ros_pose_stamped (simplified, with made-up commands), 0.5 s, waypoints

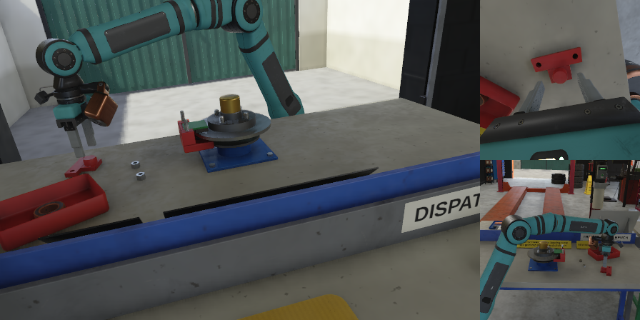R 236 -789 59, 0 0 -100, -89 45 0, 64. Camera 1168 -785 371, -82 38 -42, 45 89 -8
pose: {position: {x: 0.2359, y: -0.7888, z: 0.0587}, orientation: {x: -0.523, y: 0.852, z: 0.002, w: 0.002}}
gripper: {position: 0.0643}

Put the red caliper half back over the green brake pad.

pose: {position: {x: 0.2363, y: -0.7888, z: 0.0135}, orientation: {x: -0.523, y: 0.852, z: 0.000, w: -0.001}}
